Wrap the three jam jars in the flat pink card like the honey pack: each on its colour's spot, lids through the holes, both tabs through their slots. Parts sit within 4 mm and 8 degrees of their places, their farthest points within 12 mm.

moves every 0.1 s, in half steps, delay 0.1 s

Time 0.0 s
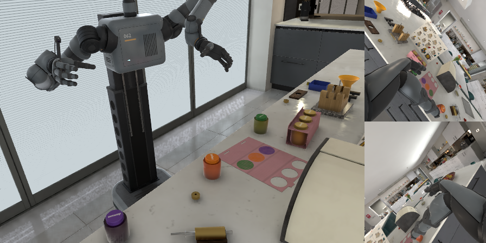C526 R415559476597514481483487402096t517487622i529606624m506607625r482607621e333597577 L531573540493522403406467499096t517513622i529394624m506393625r482393621e537509654

hold
R500506500 L500506500
R500518500e500518500 L500518500e500518498
R500536500e500536500 L500536500e500536500
R500548500e502546502 L500548500e500544498
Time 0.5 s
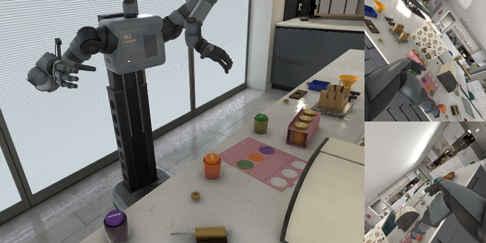C526 R415562476597514481483487402096t517487622i529606624m506607625r482607621e334599577 L531576541493522403406467499096t517513622i529394624m506393625r482393621e537510653

R500550500e503548505 L500550500e499540492
R500544500e502544502 L500544500e501540496
R500534500e498538498 L500534500e499542504
R500520500e493526493 L500520500e500538512
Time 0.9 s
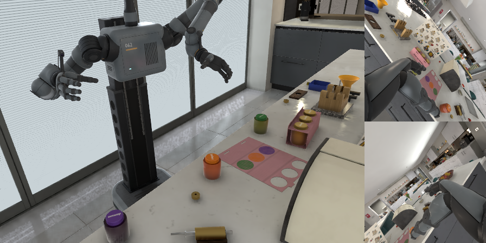C526 R415573475597514481483487402096t517487622i529606624m506607625r482607621e334609578 L531586540493522403406467499096t517513622i529394624m506393625r482393621e537519652

hold
hold
hold
hold
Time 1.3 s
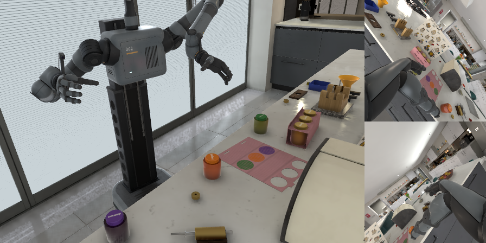C526 R415574476597514481483487402096t517487622i529606624m506607625r482607621e333612576 L531587540493522403405467499096t517513622i529394624m506393625r482393621e537524654

hold
B503500499
B512500494
B525500488
B538499481
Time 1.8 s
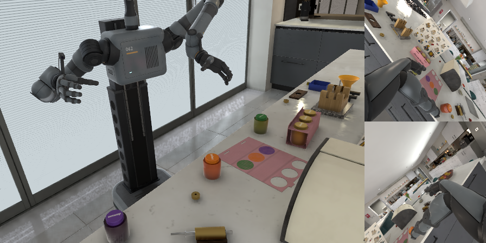C526 R415574475597514480482487402096t517487622i529606624m506607625r482607621e334612575 L532587539493522403405467500096t517513622i529394624m506393625r482393621e538524652

B548499476
B556499473
R500502498 L501502496 B561498472
B563498470
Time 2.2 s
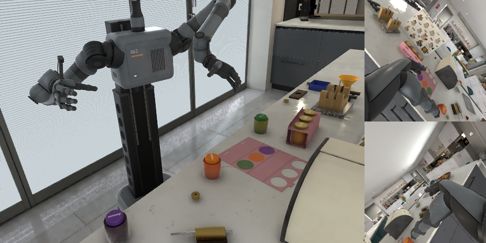C526 R417574459596514474476487404096t517487622i529606624m506607625r482607621e343612565 L538587515487522403406467506096t517513622i529394624m506393625r482393621e551524628

R498500500 B562498471
B559499475
B552499476
B543499480
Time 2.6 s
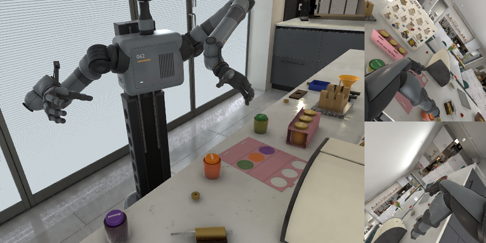C526 R418574438593514466467487406096t517487622i529606624m506607625r482607621e353612551 L543588483478522405407467514096t517513622i529394624m506393625r482393621e567524595

B532499484
R497498508 B519500492
hold
R499496508
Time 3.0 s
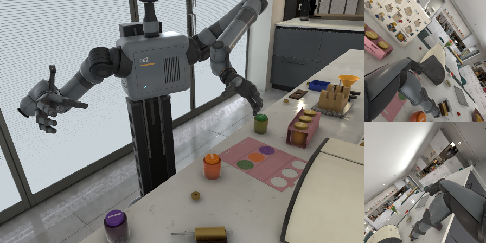C526 R417575426591514461463488408096t517487622i529606623m506607625r482607621e358612543 L545588465473522406407467518096t517513622i529394623m506393625r482393621e574524576

hold
hold
hold
hold
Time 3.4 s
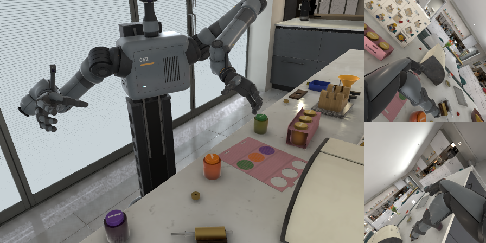C526 R417574428591514461463487408096t517487622i529606623m506607625r482607621e358612542 L545587467474522406407467518096t517513622i529394623m506393625r482393621e574524576

hold
hold
hold
hold
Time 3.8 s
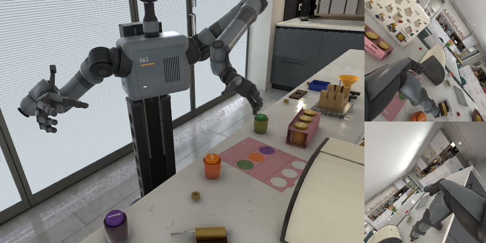C526 R417574427591514461463487408096t517487622i529606623m506607625r482607621e358612542 L545587466474522406407467518096t517513622i529394623m506393625r482393621e574524576

hold
L502500500
L506500503503500496500
L512498504503498494500e507508509
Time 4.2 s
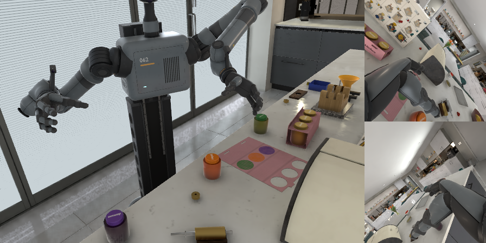C526 R417574427591514461463487408096t517487622i529606623m506607625r482607621e358612542 L545588466474522406407467518096t517513622i529394623m506393625r482393621e574524576

L518498503505498493500e510514514
L522500503508498489500e511516520
L525502506510498487500e512520524
L529502511512498486500e514524528
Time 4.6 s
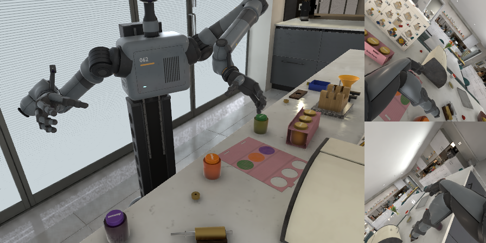C526 R417574427591514461463487408096t517487622i529606623m506607625r482607621e358612542 L548588467476528407405472516096t517513622i529394623m506393625r482393621e575527579

L534502513517498484500e515528533
L538504514519500485500e516534537
L540508516521502483500e516538539
L539512520523502483500e514542539
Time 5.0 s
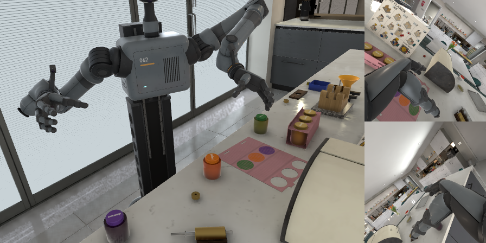C526 R417574427591514461463487408096t517487622i529606623m506607625r482607621e358612542 L556589470481541411403481512096t517513622i529394623m506393625r482393621e578533586

L541512525525504484500
L540514529527508484500
L540516531526512486500
L537520534528514488500
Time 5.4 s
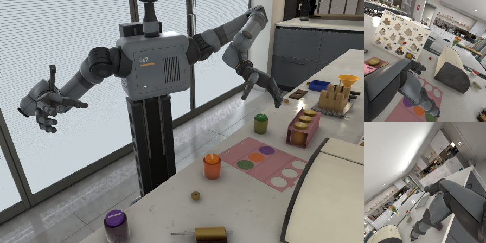C526 R417574427591514461463487408096t517487622i529606623m506607625r482607621e358612542 L564592476484559421401490513096t517513622i529394623m506393625r482393621e581543596

L535522536528516488500e500558549
L531522537526520490500e495562544
L528522539526524492500e491562545
L526522542523526494500e485562542
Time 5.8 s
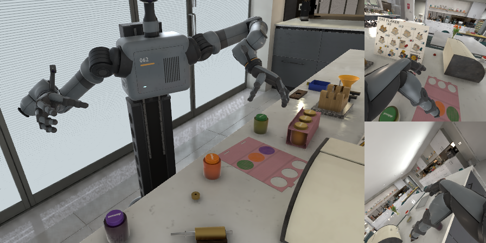C526 R417574427591514461463487408096t517487622i529606623m506607625r482607621e358612542 L572597484480575437403494523096t517513622i529394623m506393625r482393621e581555606

L521522544521528493500e483564542
L518522543517530495500e478560539
L514520541513532496500e474558534
L514518539511532496500e474558534
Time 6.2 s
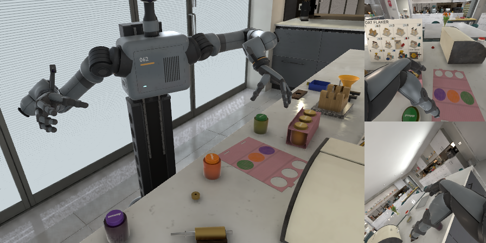C526 R417574427591514461463487408096t517487622i529606623m506607625r482607621e359612543 L576603494472584454409492542096t517513622i529394623m506393625r482393621e577569616

L512516538509532495500e473554528
L511516536505532497500e472548526
L507514533501530496500e470544524
L507514531499528496500e471542518
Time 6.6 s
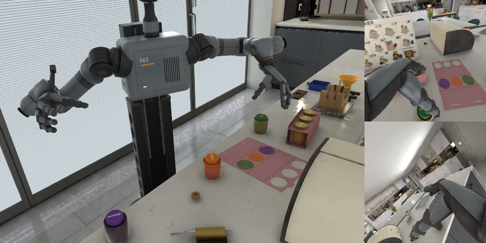C526 R417574427591514461463487408096t517487622i529606623m506607625r482607621e358612542 L578606503464587467422491562096t517513622i529394623m506393625r482393621e570581622

L506512529497524495500e469542515
L506510525497522495500e474534514
L505508521497520495500e478528511
L503506517497516495500
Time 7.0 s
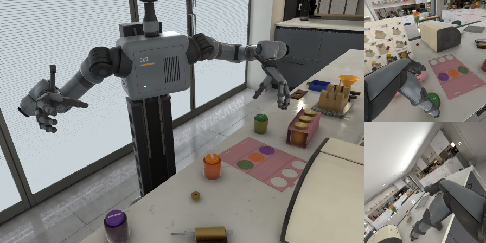C526 R417574427591514461463487408096t517487622i529606623m506607625r482607621e358612542 L579609510462588472434495575096t517513622i529394623m506393625r482393621e564589626

L504506515497512495500
L502504510496510497500
L501502506496506499500
L499502504
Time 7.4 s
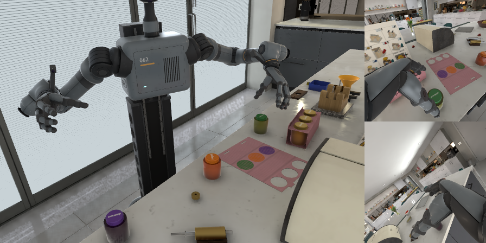C526 R417574427591514461463487408096t517487622i529606623m506607625r482607621e358612542 L580611513461588474442499582096t517513622i529394623m506393625r482393621e560593627

hold
L500500500
hold
hold
Rt500504501i500496501m500496500r500496500 L498510502t500496501i500504501m500504500r500505500
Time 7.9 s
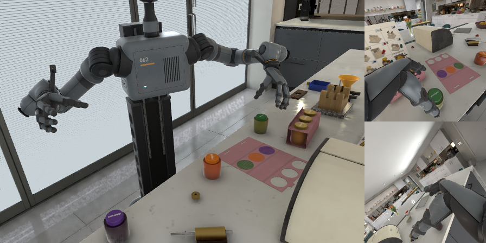C526 R417574427591514461463487408096t517487622i529606623m506607625r482607621e358612542 L580611513461588473443500582096t517513622i529394623m506393625r482393621e559594628

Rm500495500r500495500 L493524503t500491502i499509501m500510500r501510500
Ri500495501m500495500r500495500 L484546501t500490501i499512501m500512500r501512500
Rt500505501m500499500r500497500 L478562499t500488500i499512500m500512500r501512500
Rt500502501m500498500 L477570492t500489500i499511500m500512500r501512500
